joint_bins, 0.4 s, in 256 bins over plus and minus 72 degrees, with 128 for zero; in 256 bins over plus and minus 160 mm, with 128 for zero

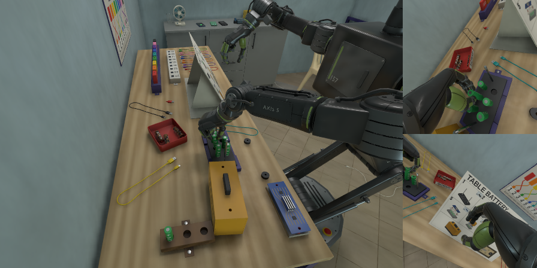R joints 91 87 -68 133 80 -81 47, 381 -324 226, 0 2 -100, 100 -1 0, 36, tips 15 21 124, 23 72 125, 7 72 125, -10 40 66, -21 39 59. L joints 99 23 -110 87 90 -44 31, 534 1 90, -16 -3 -99, -79 61 11, 10, tips 15 -35 124, 24 -60 125, 6 -59 125, -10 -43 56, -22 -41 51. Torso joints 368. Base. Camera 671 503 566, -13 -73 -67, -98 18 0

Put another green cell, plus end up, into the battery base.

128 128 128 128 128 128 128 96 128 128 128 128 128 128 128 128 128 128 128 128 128 128 128 128 128 127 129 123 131 131 0 128 128 128 128 128 128 128 128 128 128 128 128 128 128 128 128 128 128 128
